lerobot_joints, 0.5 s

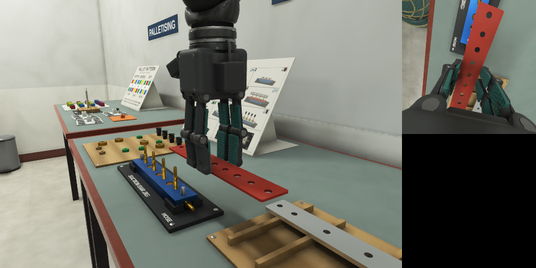R joints 150 26 0 114 -38 -39 112, 655 -386 897, 0 -1 -100, 100 -9 0, 41. Torso joints 551. Camera 422 -679 1019, 57 79 -24, 81 -59 -2
{"j1.pos": 149.8, "j2.pos": 26.4, "j3.pos": -0.4, "j4.pos": 113.9, "j5.pos": -37.7, "j6.pos": -39.2, "j7.pos": 111.6, "grip.pos": 37, "t1.pos": 551.1}

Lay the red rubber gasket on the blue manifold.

{"j1.pos": 147.7, "j2.pos": 17.9, "j3.pos": 7.2, "j4.pos": 117.4, "j5.pos": -33.8, "j6.pos": -35.7, "j7.pos": 120.1, "grip.pos": 28, "t1.pos": 551.7}
